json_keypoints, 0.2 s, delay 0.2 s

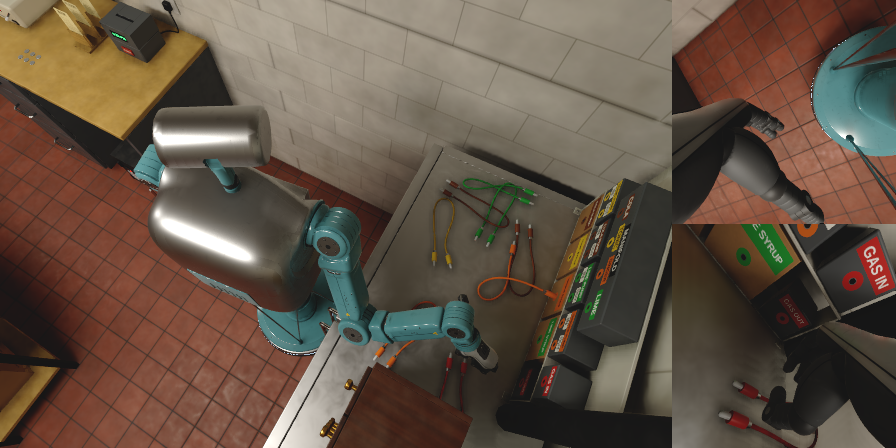R -84 -658 1146, -21 6 -98, -17 -99 -3, 12, tips 17 28 106, 18 66 107, 6 43 75. L 93 230 657, -75 -4 -66, -65 -16 75, 96, tips 15 12 123, 21 -106 124, 4 -106 125. Base. Camera -269 -405 2282, 34 19 -92, 38 -92 -5
{"right": {"points": [-58.5, -665.5, 1262.7, -81.0, -642.0, 1146.0, -86.3, -673.6, 1145.1], "thumb": [17.5, 27.8, 106.3], "index": [17.8, 66.4, 107.5], "middle": [6.0, 43.4, 74.5]}, "left": {"points": [183.3, 234.7, 736.4, 55.6, 220.8, 700.8, 130.5, 239.1, 614.1], "thumb": [15.2, 12.0, 123.1], "index": [21.2, -105.7, 124.2], "middle": [4.1, -106.2, 125.3]}, "base": [0.0, 0.0, 0.000]}

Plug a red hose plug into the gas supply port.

{"right": {"points": [-69.7, -626.5, 1228.6, -109.5, -613.9, 1114.9, -106.6, -646.1, 1114.9], "thumb": [17.5, 27.6, 106.4], "index": [17.7, 66.5, 107.5], "middle": [6.0, 43.4, 74.7]}, "left": {"points": [183.6, 234.6, 736.5, 55.9, 220.7, 700.9, 130.9, 239.0, 614.2]}, "base": [0.0, -0.1, 0.000]}
